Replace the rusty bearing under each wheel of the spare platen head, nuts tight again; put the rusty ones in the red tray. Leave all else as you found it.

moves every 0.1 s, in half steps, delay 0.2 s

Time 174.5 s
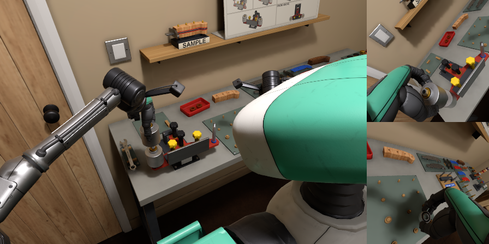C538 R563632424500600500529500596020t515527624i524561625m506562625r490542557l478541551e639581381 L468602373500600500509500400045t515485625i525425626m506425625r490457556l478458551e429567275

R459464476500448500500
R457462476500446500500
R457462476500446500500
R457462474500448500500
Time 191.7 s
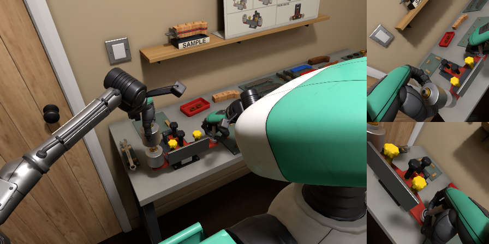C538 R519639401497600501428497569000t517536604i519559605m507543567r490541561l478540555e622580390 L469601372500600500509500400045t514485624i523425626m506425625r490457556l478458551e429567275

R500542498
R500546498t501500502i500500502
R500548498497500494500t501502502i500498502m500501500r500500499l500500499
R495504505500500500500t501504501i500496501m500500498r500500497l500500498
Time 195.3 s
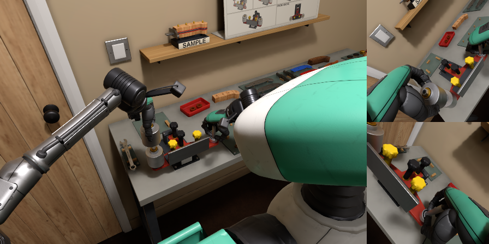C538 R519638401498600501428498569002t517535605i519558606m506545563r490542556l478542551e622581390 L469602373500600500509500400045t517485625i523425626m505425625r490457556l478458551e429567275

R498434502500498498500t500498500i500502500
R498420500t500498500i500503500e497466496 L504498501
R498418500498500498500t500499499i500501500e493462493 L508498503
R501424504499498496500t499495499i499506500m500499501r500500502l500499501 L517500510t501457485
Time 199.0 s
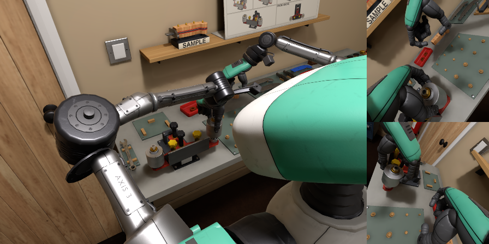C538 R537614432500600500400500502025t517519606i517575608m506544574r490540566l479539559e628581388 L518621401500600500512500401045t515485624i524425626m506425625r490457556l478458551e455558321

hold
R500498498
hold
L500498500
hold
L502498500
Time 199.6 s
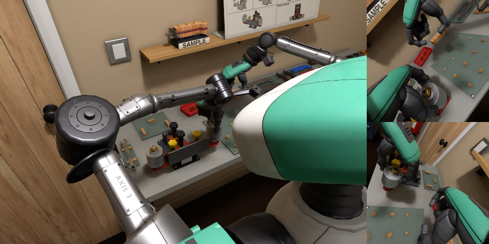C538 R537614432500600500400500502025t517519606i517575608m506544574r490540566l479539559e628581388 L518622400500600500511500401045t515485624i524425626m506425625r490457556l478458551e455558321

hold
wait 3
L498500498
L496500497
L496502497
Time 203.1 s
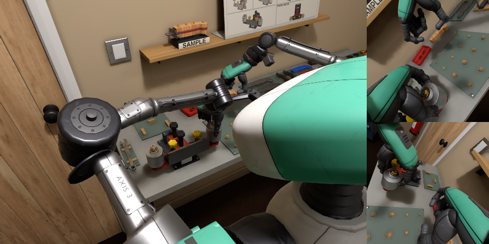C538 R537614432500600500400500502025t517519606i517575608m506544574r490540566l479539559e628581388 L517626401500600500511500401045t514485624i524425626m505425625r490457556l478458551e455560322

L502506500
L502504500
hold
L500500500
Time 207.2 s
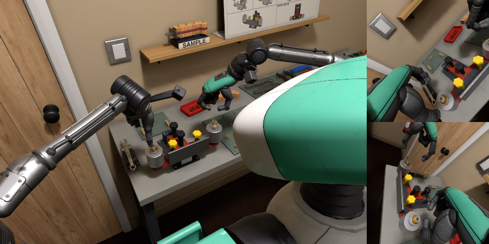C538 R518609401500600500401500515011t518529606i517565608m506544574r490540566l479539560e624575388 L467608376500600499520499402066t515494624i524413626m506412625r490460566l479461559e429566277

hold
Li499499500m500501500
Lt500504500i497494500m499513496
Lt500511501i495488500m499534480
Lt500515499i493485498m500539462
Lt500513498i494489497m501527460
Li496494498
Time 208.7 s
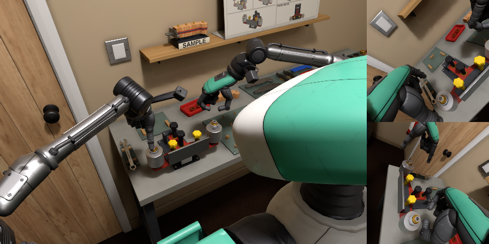C538 R518609401500600500400500508011t518529606i517565608m506544574r490540566l479539560e623576389 L467609376500600499525499403059t515503625i515400625m506457574r490460566l479461559e430566278

R498528500498416500500e451524520 L503538496500464500500t501490484i501513484
R498528500500422500500 L502536498500468500500t501491487i501511485
R498526500502436500500 L503530496500478500500t501488492i501510491
R498526498500458500500 L503524496500486502500t501489497i501510497
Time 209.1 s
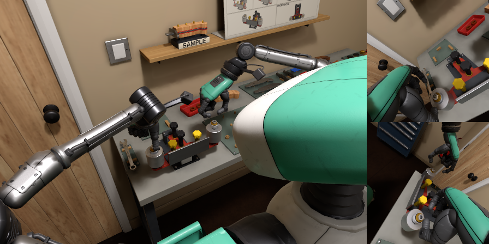C538 R518615401501600499414500449011t518529606i517565608m506544574r490540566l479539560e613582393 L468618375501600500551500414033t516487611i516420613m506457574r490460566l479461559e431565283

R500524498500480500500 L502520498500492500500t501489499i501511500
R502518500 L500514500500496500500t500496498i501505498m500500499r500500499
R500508500500498500500 Lt499505500i500501500m500499500r500500501
Lt500501501i500502501r500500501
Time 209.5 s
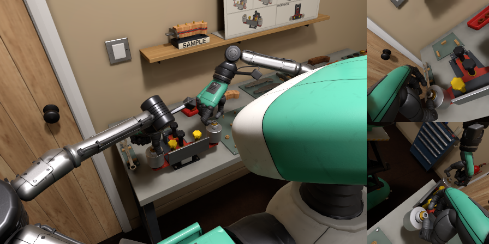C538 R517620401500600500430500428011t518529606i517565608m506544574r490540566l479539560e608585395 L468622375500600500558500419016t517475606i517431608m506457574r490460566l479461559e431565285

Li500502501m500500501
Lt501497500
Lt500496499i500501499
R502502500500502502500 L502498498502514502500t501491497i502510496m500500498r500500498l500500499e498500488
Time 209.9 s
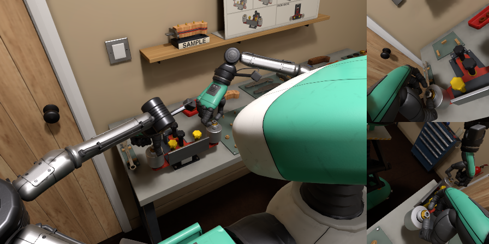C538 R517621401500600500431500428011t518529606i517565608m506544574r490540566l479539560e608586395 L468623375500600500559500419014t517474607i517434608m506456574r490460566l479461559e431565286

R502504498495506505500 L502498498506540503500t500499500i500501500m500500499r500500499l500500501
R503504496495506505500t500505500i501495500 L500496498508544503500t500498499i500503499m500500498r500500498l500500499
R500502498498504502500 L498498500506524503500t501494499i501505499m500500497r500500497l500500497
Ri501495500 L500498500502508500500t501491497i501509497l501500497
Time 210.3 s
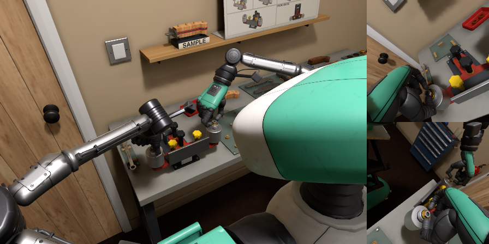C538 R517622401498600498429497430011t518529606i517565608m506544574r490540566l479539560e610587395 L468623375499600502544503410007t517470605i518439606m506457573r490460565l479461559e429568280

Rt500500499i500498499 Lt500502501i499499502m500500503r500500502l500500502
Rt500504497i500495497m500500498r500500498l500500498 Lt501500500i500500501m500500503l500500503
Rt500508496i501492495m500500497r500500497l501500497 Lt501495498i501503499m500499500r500499500l500500501
Rt501509496m500500497r500500497 Lt501493498i501505498m500500497r500500497l501500497
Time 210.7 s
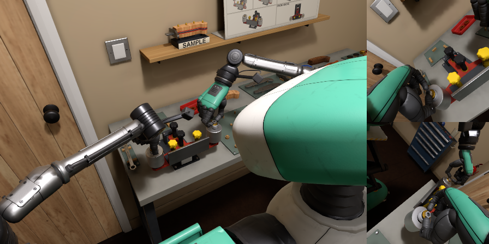C538 R517622401498600497428496430007t518531607i518562609m506544574r490540566l479539560e610587394 L468622375499600504537504407003t517467605i519442606m506457571r490460563l479461557e429569279

Rt500508496m500500497r500500497l501501497 Li501505498m500500497r500500497
Rt500504498i501496498m500500497r500500497 Lt501493497i501506497m500500497r500500497
Rm500500497r500500497l500500498 Lt501492497i501507497m500500497r500500497l500500498
R500502500m500500497r500500497l500500498 L500502502t501491496i501508496m500500497l500500498
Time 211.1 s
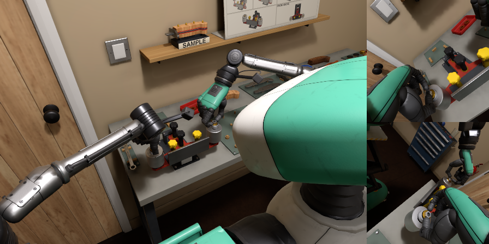C538 R517622401498600497428497430007t518531607i518562608m506544570r490540562l479540556e610587394 L468622375499600504537504407002t518466606i519442607m506457570r490460562l479461556e429569279

R500504500m500500497l500500498 L500504502m500500497r500499497l500499498
R500506500i501495498m500500497r500501497l500501498 L500506500t501490495i502509495m500500497l500499498
R500510502t500505498i501493497m500500497l500501498 L500508500t501489495l500499498
R500512502t500506497i501492496 L500512500i501510495m500499498r499499498l500499498
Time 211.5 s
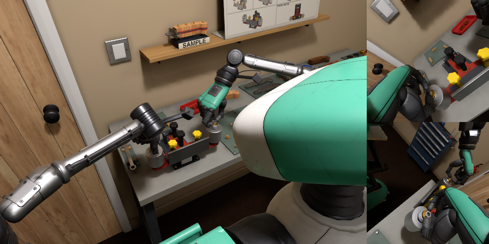C538 R517622401498600497428497430007t518531606i518562608m506544567r490540559l479540553e610587394 L468622375499600504537504407002t518466606i519442607m506456567r490460559l479460554e429569279

R500512502t500507497i501491496m500501498r499501499l500501499 L500514502498500500500
R500516502t501508496i502490495 L500518502
R500518502t500509496r500501499 L498520500i502510495m500499499r500499499l500499499
R500518502r500502499 L498522500
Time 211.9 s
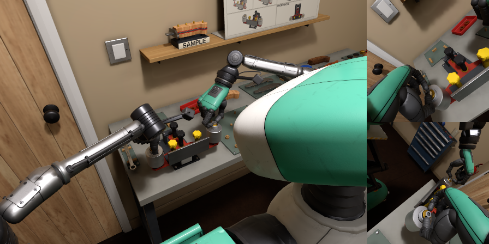C538 R518623400498600497428496430007t518531606i518562608m506544564r490541557l478541552e610587394 L468622375499600505537505407002t517466606i518442607m506456564r490458557l478459552e429569279

R500520502 L498522500
R500518502 L500514502
hold
hold
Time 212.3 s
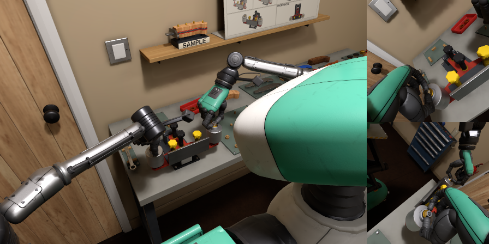C538 R518624400497600497428496430008t518531606i518562607m506545563r490543556l478542551e611588394 L468624375499600504537505407001t517465605i519443606m506455563r490457556l478458551e428570279

R500506502e500496500 L500502502
R500498502t500507497i501492497e500494500 L500494500t501493498i501507498
R500498502t500502499i500497499e502494500 L500494500t500498499i500503499e502490498
Rt500500499i500500499 L500496500t500500499i500500499
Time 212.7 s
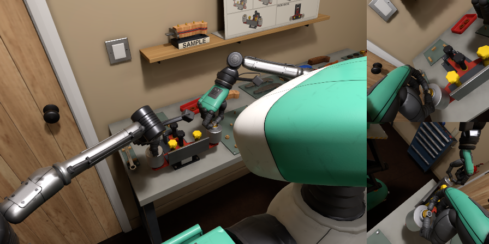C538 R518624401498600497428497430008t518531606i518562607m506545563r490543556l478542551e610587394 L468624375499600504537504407001t517465605i518442607m506455563r490457556l478458551e429569279

R500498500 Lt500501499i500499499
Lt500502499i500499499
Ri500499500 Li500499499
R500500500
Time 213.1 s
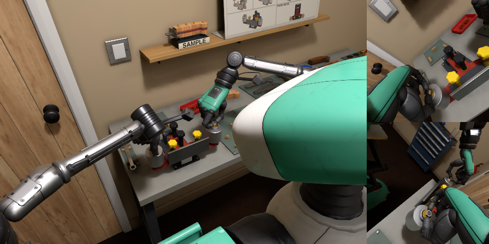C538 R518624401498600497428497430008t518531605i518563607m506545563r490543556l478542551e611587394 L468623375499600504537504407004t517467605i518441607m506455563r490457556l478458551e429568279

R500502500t500501500 L500502500t500501500
R500506500 L500506500
R500510500 L500512500
R500514500i501499500 L500514500i500499501m500501504r500502502l500501501
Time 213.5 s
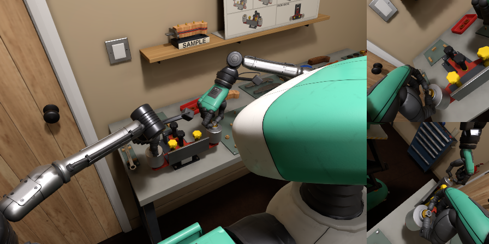C538 R517624401498600497428497430008t518531606i518563607m506545563r490543556l478542551e611587394 L468624375499600504537504407006t517468605i518440606m506455563r490457556l478458551e429568279

R500520500 L500516500t500500501i499498501m500501505r500503503l501502505
R500526500t500500501 L500522500m500501505
R500532500t499500501i499500501m500499511r500497510l501497508 L500526500t501501502i500498502r500500502
R500534502t500503500i500497500m500499510r500497509 L498532500t501501503i499498503
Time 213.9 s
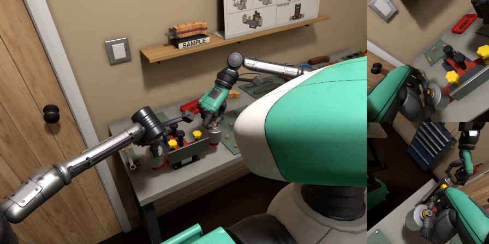C538 R517625401497600498428496430008t518532605i519563606m506545563r490543556l478542551e611587394 L468625375499600505537505407005t517467604i518439605m506456567r490460559l478460554e429569279

R500538502t500506499i500494499m500500505r500499504l500499503 L498536500t501500503i499499502m500500505r500500506l500501504
R498542502t501510498i501490498m500500497r500500497l500501498 L498540500t501497502i500503501m500500503r500500504l500501502
Ri501490498m500500497r500500497l501501497 Lt502494501i501507500m500500498r500499500l500500498
Rm500500497r500500497l501501498 Lt502493500i501509499m500500497r500500497l501499497
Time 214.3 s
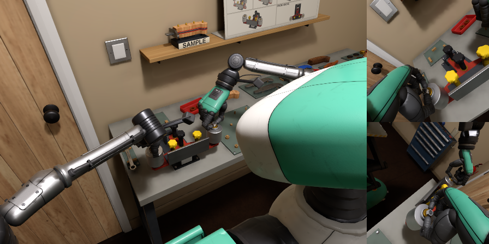C538 R518625400496600498428496431007t517532603i518564605m506544570r490541562l478539556e611588394 L468625374498600506537506407004t516465602i518437604m506456572r490460564l478461558e428570279

Rm500500497r500500497l501501498 Lm500500497r500500497
Lt502495501i501507501m500500497r500500497l501499498
Rm500500497r500501497l500500498 Lm500500497
R498538502 L498532502t502497503i500505502m500500497r500499497l500500498
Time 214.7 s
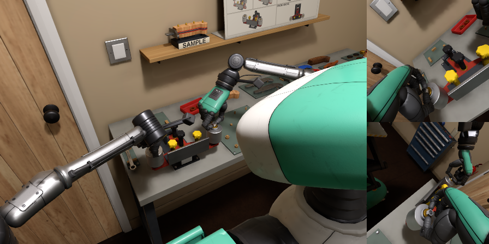C538 R518625400496600498428496431007t517532603i518564605m506544566r490540559l479540554e611588394 L468626375498600506537506407000t517463600i519440603m507456568r490460560l479460555e428570279

R498524502m500501498l500501498 L498520502t502498503i500504502m500500497l500500498
R498510502 L498506502t501499502i500503501m500500498
R498500502t501507499i501492499m500501498r499501499l500501499 L498496502494500499500t501500500i500501500m500500501r500500501l500500501
R498494502503500496500t501506499i501494499 L498490502492500499500t500500499i500500499m500500502
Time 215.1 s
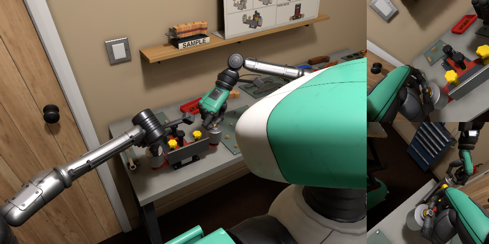C538 R518625400497600497428496430007t517532604i518564606m506545564r490541557l479541552e611588395 L468625374499600505537505407000t517463602i519440604m507456564r490459558l479459552e428570279

R498494502504500497500t500504499i500496499r500502499 L498490502494500499500t499501498i500499498
R500496500504500497500t500503499i501498499r500501500 L500492502496500499500i500499499
Rt499499500i500501500m500499503r500500502l500499501
Rm500499506r500498504l501499504 Lt500499499
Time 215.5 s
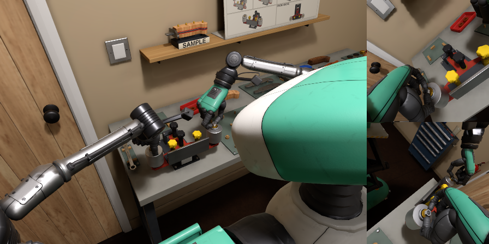C538 R517624401500600500428500430007t518532606i518563607m506545562r490543556l478542551e610587395 L468624374500600501537501407002t517465602i519439603m507456566r490459559l478459554e429569280

Rm500499507r500498506l501498505 Lt500499499i500501500
Rt500497501i499501501m500500506l500499504 Li500502500
Rm500500506
Ri500501500r500500502l500500502 Lt500499498i501502499
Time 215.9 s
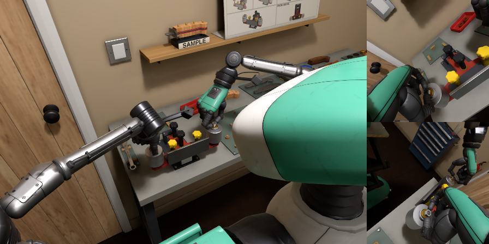C538 R518624401500600500428500430008t517531606i518564607m506544569r490541561l479540555e610587395 L468623374500600500537500407002t517465601i519439603m507456566r490459559l478459554e429569280

R500502502r500500502
R500504502r500500502l501500502 Lt500498498i501502499
Rr500500502 Li500503499
Lt500498498
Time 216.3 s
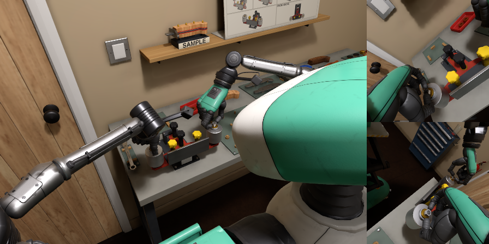C538 R518624401500600500428500430010t517529607i518565608m506544574r490541564l478540558e610587395 L468623375500600500537500407002t517465601i519439603m507456566r490459559l478459554e429569280

Rl500500501
hold
R500500498500506500500t500505499i500495500 L498502502498504498500t501500503i499499503m500500508r500501506l500501505
R501500496500518500500e521494495 L496502503498512500500t502496502i500503502m500500505r500500504l501501503
R503502496500520500500t500504500i500495500 L496502503500512500500t502493500i501505499m500499500r499499500l501500500
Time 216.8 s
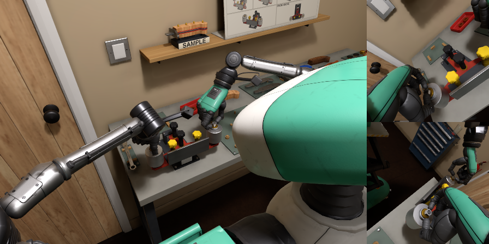C538 R518624401500600500427500431009t517530607i518564608m506544574r490541565l478539560e610587395 L468623375500600500536500407002t516465602i518439604m507456568r490460560l478460555e429569280

R502502498500512500500t500500499i500498499 L498504502500508500500i501506498m500500497r500500497
R500502500500506500500t501504497i501494497m500500498r500500499l501500498 L500504502500504500500t501490497i501507498m500500497r500500497l500500498
R500502502500504500500t502508495i502491495m500500497r500500497 L499504504500504500500m500500497r500499497l500500498
R500502502500524500500t502510495i502490495m500500497l501500497 L499504504498526500500t501490496i501507497m500500497r500499497l500499498e498502488
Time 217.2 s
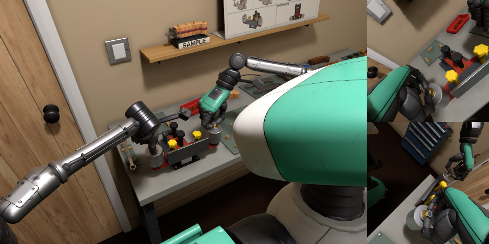C538 R518624400500600500421500439007t517531606i518562608m506544573r490541565l479539559e613586394 L468623375500600500530500405002t517465605i519440606m507456568r490459560l479460555e428570279

R502502502500560500500t501511495i502489495m500500497r500500497 L499506504498562500500m500500497l500499498
R504502503500586500500m500500497r500500497l500500498e555476479 L499506504500586500500m500500497r500499498l500499498
R504502503500594502500m500500497l500500498 L499506504500594500500m500499498
R502502500500594502500m500500497r500500497l500500498 L499506504500594500500
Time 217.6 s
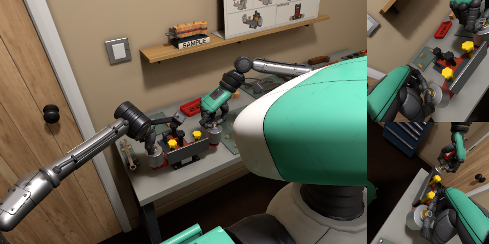C538 R518624400501600500406501465007t517531606i518562608m506544570r490541562l479540556e618585392 L468623375500600499501499400002t517465605i518441606m507456565r490459558l478459553e428571276

R502502500500594502500 L499506504502594500500e492540527
R502502500500596500500m500500497r500501497l500501498 L499506504500598498500
R502502500500600500500 L499506504500602498500
R502504500500604500500e456464510 L501506504500606500500e513512581
